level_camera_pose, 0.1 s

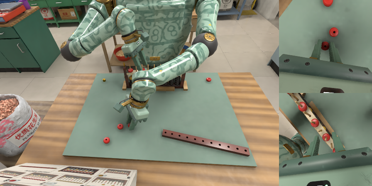R -19 413 562, 29 94 -17, -50 0 -87, 36. L -78 532 329, -32 94 -15, -43 0 90, 22. Base. Camera 563, -6 73 69, 100 8 0
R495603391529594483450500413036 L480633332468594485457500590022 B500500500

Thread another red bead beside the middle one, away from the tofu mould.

R492594388528595484451500413036 L482629335468594485457500590000
